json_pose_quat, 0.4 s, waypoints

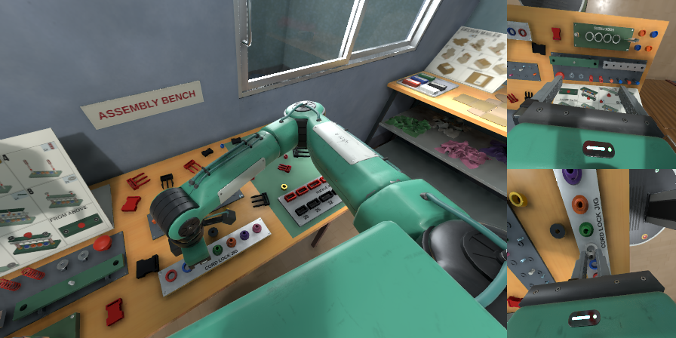R 344 18 50, 0 0 -100, -100 -6 1, 17. L 386 402 286, -1 0 -100, 0 100 0, 110. Base. Camera 126 -31 569, 61 -29 -74, -42 -91 0
{"right": {"position": [0.344, 0.018, 0.050], "rotation": [0.003, 0.727, -0.687, 0.000], "gripper": 0.017}, "left": {"position": [0.386, 0.402, 0.286], "rotation": [0.004, 0.000, -1.000, 0.001], "gripper": 0.110}, "base": [0.000, 0.000, 0.000]}

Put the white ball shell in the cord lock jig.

{"right": {"position": [0.345, 0.018, 0.047], "rotation": [0.004, 0.727, -0.687, -0.002], "gripper": 0.016}, "left": {"rotation": [0.001, 0.000, -1.000, 0.000]}}
